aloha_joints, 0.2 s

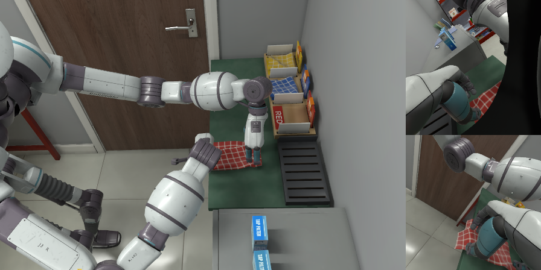R joints 84 28 -61 98 82 -67 -33, 680 80 66, 1 9 -100, 1 100 9, 38, tips 22 29 153, 30 88 155, 6 87 155. L joints 82 17 -30 66 67 -96 -64, 854 105 66, 1 7 -100, 1 100 7, 38, tips 21 -29 153, 30 -87 155, 6 -88 155. Torso joints 426. Base. Camera 781 -649 1125, -8 62 -78, 100 3 -8
[1.430, 0.290, -0.521, 1.152, 1.164, -1.672, -1.114, 0.32, 0.021, -0.029, 0.153, 0.030, -0.087, 0.155, 0.006, -0.088, 0.155, 1.463, 0.486, -1.070, 1.703, 1.439, -1.171, -0.576, 0.32, 0.022, 0.029, 0.153, 0.030, 0.088, 0.155, 0.006, 0.087, 0.155, 0.426, 0.000, 0.000, 0.000]

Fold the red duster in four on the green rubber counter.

[1.397, 0.307, -0.455, 1.148, 1.238, -1.660, -1.159, 0.32, 0.021, -0.028, 0.153, 0.030, -0.087, 0.155, 0.006, -0.087, 0.154, 1.515, 0.442, -1.108, 1.660, 1.400, -1.230, -0.539, 0.32, 0.021, 0.028, 0.153, 0.030, 0.088, 0.155, 0.006, 0.088, 0.155, 0.426, 0.000, 0.000, 0.000]
